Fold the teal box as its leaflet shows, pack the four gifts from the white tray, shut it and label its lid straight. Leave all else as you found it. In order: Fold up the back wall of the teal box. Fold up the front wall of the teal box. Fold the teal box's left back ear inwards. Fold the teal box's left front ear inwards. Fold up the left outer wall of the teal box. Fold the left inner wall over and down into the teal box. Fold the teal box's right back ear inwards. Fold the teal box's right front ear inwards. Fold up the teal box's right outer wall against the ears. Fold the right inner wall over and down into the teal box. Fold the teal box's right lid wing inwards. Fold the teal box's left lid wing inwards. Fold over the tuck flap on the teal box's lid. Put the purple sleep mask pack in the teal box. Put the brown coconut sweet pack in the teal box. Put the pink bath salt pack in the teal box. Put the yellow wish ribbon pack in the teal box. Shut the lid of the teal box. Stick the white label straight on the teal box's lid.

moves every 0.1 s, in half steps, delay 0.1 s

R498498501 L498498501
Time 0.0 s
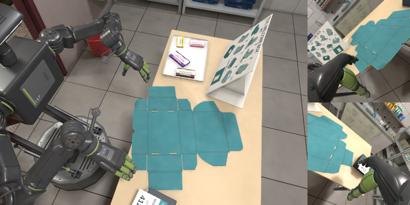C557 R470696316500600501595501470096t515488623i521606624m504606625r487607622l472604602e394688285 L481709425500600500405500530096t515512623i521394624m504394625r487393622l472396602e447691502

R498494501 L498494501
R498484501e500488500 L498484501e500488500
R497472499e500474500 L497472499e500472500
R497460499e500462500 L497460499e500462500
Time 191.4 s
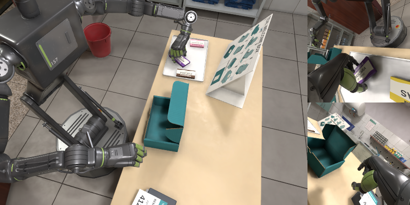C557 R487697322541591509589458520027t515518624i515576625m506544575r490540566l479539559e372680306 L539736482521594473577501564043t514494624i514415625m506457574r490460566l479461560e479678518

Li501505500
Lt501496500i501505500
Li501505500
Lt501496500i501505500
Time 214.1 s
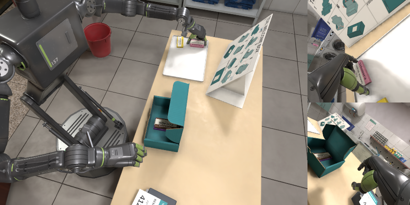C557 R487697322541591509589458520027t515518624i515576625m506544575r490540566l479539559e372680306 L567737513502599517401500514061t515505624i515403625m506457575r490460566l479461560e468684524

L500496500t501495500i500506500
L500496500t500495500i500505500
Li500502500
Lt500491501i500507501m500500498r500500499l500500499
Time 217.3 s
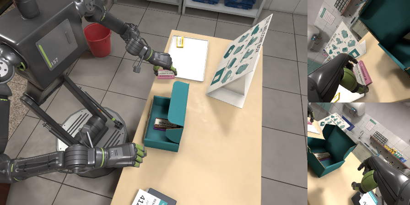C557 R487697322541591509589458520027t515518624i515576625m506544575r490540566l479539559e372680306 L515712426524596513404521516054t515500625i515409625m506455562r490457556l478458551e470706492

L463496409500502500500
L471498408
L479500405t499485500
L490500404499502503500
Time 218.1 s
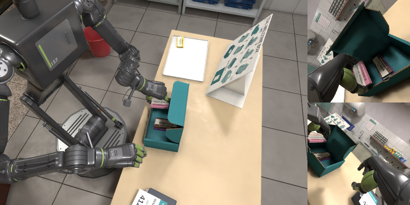C557 R487697322541591509589458519027t515518624i515576625m506544575r490540566l479539559e372680306 L512713384518597515403515519054t514501624i515409625m506455562r490457556l478458551e473704451

L534536438500500515500t502484501e503478446
L521556458503500516500
L509572481503500516500
L502568495499500513500
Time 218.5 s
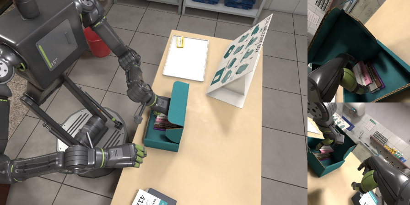C557 R487697322541591509589458519027t515518624i515576625m506544575r490540566l479539559e372680306 L516724374506598518402502519054t515501624i515409625m506455562r490457556l478458551e472701442

L500548500
L500524504
L500508504
hold
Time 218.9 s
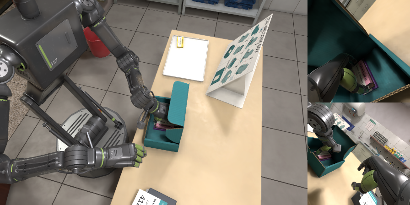C557 R486697322541591509589458520027t515518624i515576625m506544575r490540566l479539559e372680306 L516731374504599516402501519054t515501624i515409625m506455562r490457556l478458551e470703443

L500504504
hold
L500502504t500492501i501508501
L500498504t500499500i501500500
L500494504t500502500i500498500
L500490504t500504500i500496500
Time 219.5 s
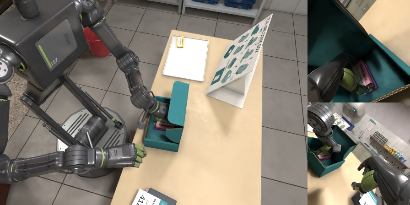C557 R487697322541591509589458520027t515518624i515576625m506544575r490540566l479539559e372680306 L516731374503599517402500519056t515502624i515408625m506455562r490457556l478458551e470703443

L500484504t500508500i500491500m500501503r500501502l500501501
L500480504m500501506r500500504l500500503
L500464504500500496500t500502500r500501504l500501504
L499436509499500487500m500500506l501503504
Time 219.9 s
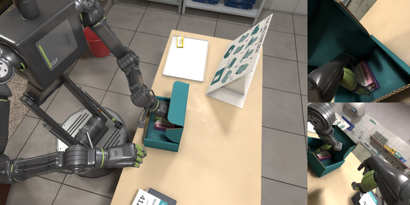C557 R487697322541591509589458520027t515518624i515576625m506544575r490540566l479539559e372680306 L516727374504599517402500519068t515510624i515398625m506456567r490457559l478459553e471702442

L491426524497500482500i500501500m500500506r500503504l501502505
L478438546495500483500r500502504e511506537
L466460569496500485500m500500503r500501505e505518559
L460478585496498486500r500500502l500500502
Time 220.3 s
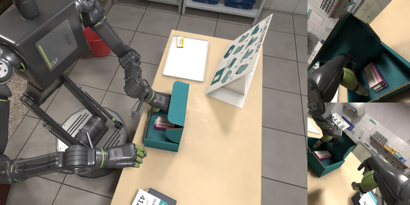C557 R487697322541591509589458519027t515518624i515576625m506544575r490540566l479539559e372680306 L514714380516598514403513519066t515508624i515399625m506456573r490460564l479461558e473703450

L466488593495498489500r500500502
L478492596495498493500
L493496601496498495500
L506498602
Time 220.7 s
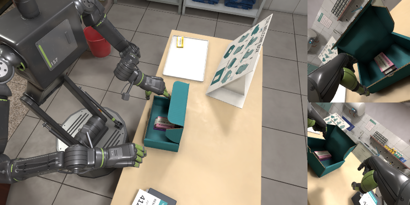C557 R486697322541591509589458520027t515518624i515576625m506544575r490540566l479539559e372680306 L508711400523597510404521517066t515508624i515399625m506456574r490460566l478461560e471709469

L515500602497500499500t500487500i500514500e496496604
L519500601496498502500e494488607
L523502599497498503500t500489500i500512500
L526502597498498505500t500489500i500505500
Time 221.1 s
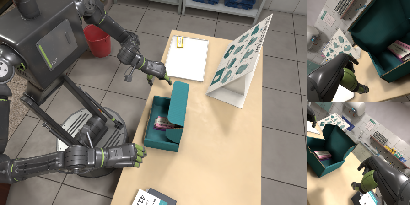C557 R487697322541591509589458520027t515518624i515576625m506544575r490540566l479539559e372680306 L512711422523597508404522516048t516497625i515412625m506456574r490460566l478461560e469707492

L528504597499498507500t500494500i500506500
L530502596498498505500t500495500i500505500
L530504596498498505500t500501500i500501500
L530504596499498507500t500496500i500504500r500500499l501500499
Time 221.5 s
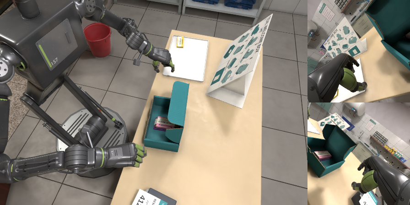C557 R487697322541591509589458520027t515518624i515576625m506544575r490540566l479539559e372680306 L518713443519598506403518514037t516489625i515419625m506456574r490460566l478461560e463699514

L532504595499500507500t500497500i500501500r500499500l501500500e469442585
L532504595499500507500i500505500l500500499e464442578
L531504593498498505500i500499500r500500501l500500501
L531502593498498505500i500499500l500500501
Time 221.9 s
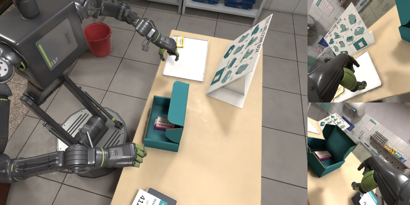C557 R487697322541591509589458520027t515518624i515576625m506544575r490540566l479539559e372680306 L525714464513599505402512513033t515487625i515422625m506456574r490459566l479461559e455687530

L532502595498498505500l501500500
L533502597498498505500l500500499
L532502595501498506500
L532502595501498506500
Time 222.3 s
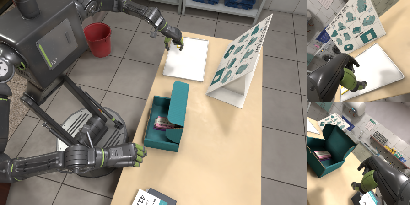C557 R487697322541591509589458520027t515518624i515576625m506544575r490540566l479539559e372680306 L532715484508600503401508512034t515486625i515420625m506456574r490460567l479461560e447683536

L532504595498496505500
L531504598498496505500
L529506592499498507500
L528510586499498507500
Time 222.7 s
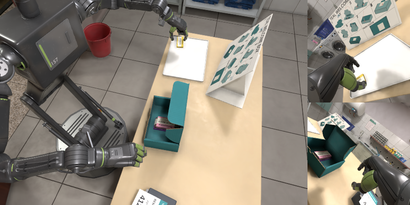C557 R487697322541591509589458520027t515518624i515576625m506544575r490540566l479539559e373680306 L539717506503600501401503510034t515486625i515420625m506456574r490460567l478461559e445681538

L521526565
L511546537
L501548513500500500500
L499522503
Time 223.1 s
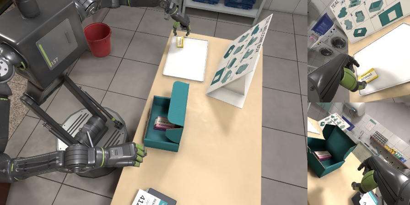C557 R487697322541591509589458520027t515518624i515576625m506544575r490540566l479539559e373680306 L543725517500600500400500509034t515486625i515420625m506456574r490460567l478461559e445682537

hold
hold
L497498497
hold
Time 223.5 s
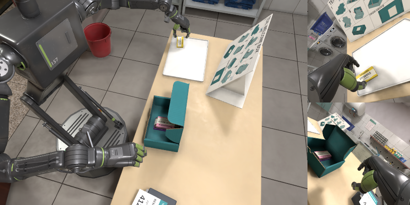C557 R487697322541591509589458520027t515518624i515576625m506544575r490540566l479539559e373680306 L543726517500600500400500509034t515486625i515420625m506456574r490460567l478461559e445682537

L497506499e499496503
L498522501500498500500
L498532501
L497530499
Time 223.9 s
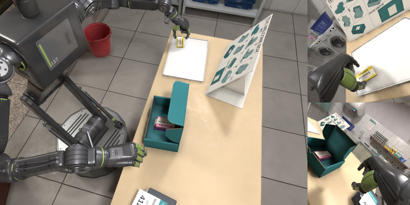C557 R487697322541591509589458520027t515518624i515576625m506544575r490540566l479539559e373680306 L543730518500600500400500508034t515486625i515420625m506456574r490460567l478461559e445683537

L497528499
L498526501
L498518501t500495500i500505500
L497506499
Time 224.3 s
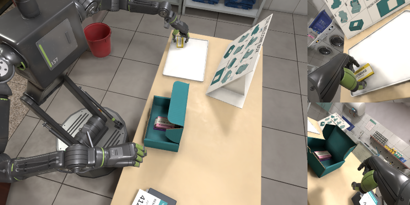C557 R487697322541591509589458520027t515518624i515576625m506544575r490540566l479539559e373680306 L543736518500600500400500508034t515487625i515420625m506456574r490460567l478461559e445685536

Li500505500
L497500499t500495500i500505500
L498500501t500495500i500505500
Lt500495500i500505500
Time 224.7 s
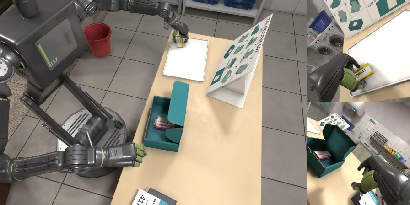C557 R487697322541591509589458520027t515518624i515576625m506544575r490540566l479539559e373680306 L543736517500600500400500508028t515484625i515427625m506456574r490460567l478461559e445684536

L498498501t500495500i500505500
Lt500494500i500505500
Lt500497499i500503499r500500499
Lt501492498i501508498m500500499r500500498l501500499
Lt501486497i502513497m500500497r500500497l501500497
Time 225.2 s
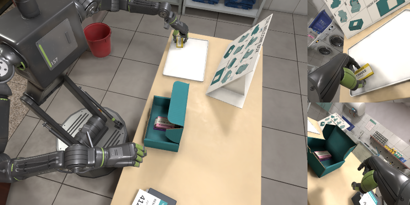C557 R487697322541591509589458520027t515518624i515576625m506544575r490540566l479539559e373680306 L543736518500600500400500508023t515481624i515430625m506456574r490460566l479461559e445685536

L497486499t501484497i502514497r500500497
L497466499m500500497r500500497l501500497
L499440498i501514496m500500497r500500497
L498416496m500500497r500500497l500500498
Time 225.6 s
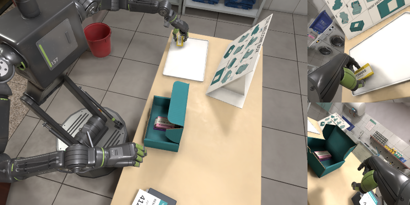C557 R487697322541591509589458520027t515518624i515576625m506544575r490540566l479539559e373680306 L543730518500600500400500508022t515480624i516431625m506456570r490460562l479461556e445683537

L493414483500502500500m500500497r500500497l500500498
L484430463499502498500
L477454440500502496500m500500497r500499497l500499498
L470478419499502494500e496502500
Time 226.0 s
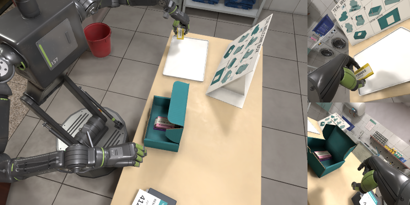C557 R487697322541591509589458520027t515518624i515576625m506544575r490540566l479539559e373680306 L540716510502600500400502509022t515480624i515431625m506456566r490460559l479461553e445680538

L464490406499502494500m500500497l500499498
L462494401498502494500m500499498r499499499l500499499
L464494400498502494500
L465496402498502494500
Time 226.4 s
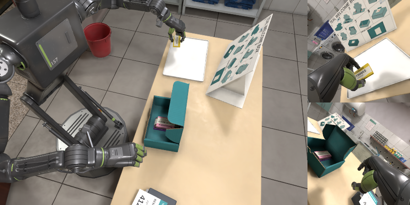C557 R487697322541591509589458520027t515518624i515576625m506544575r490540566l479539559e373680306 L533714489506600499401506510022t515480624i515431625m506455563r490459557l478459552e446682537

L465494404498504494500m500500499r500499499l500499499
L465494404498504494500
L464494405497502493500
L464494405497502493500
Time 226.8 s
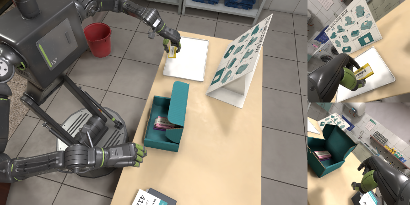C557 R487697322541591509589458520027t515518624i515576625m506544575r490540566l479539559e373680306 L527713468511599498401512512022t515480624i515431625m506455563r490458556l478458551e452685533

L464494405498502494500
L466494406499502494500
L465496404499502494500
L465496404498502494500
